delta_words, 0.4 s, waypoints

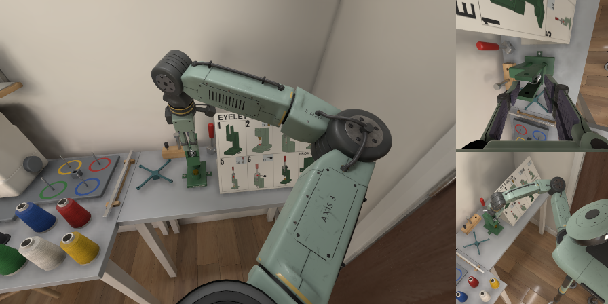R -123 361 472, -4 95 32, 12 32 -94, 44. Base. Camera 583, 0 66 75, 100 0 0

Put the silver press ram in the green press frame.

R left 9 up 39 away 11 tipnear 2 cw 3 tipleft 1 B500500500
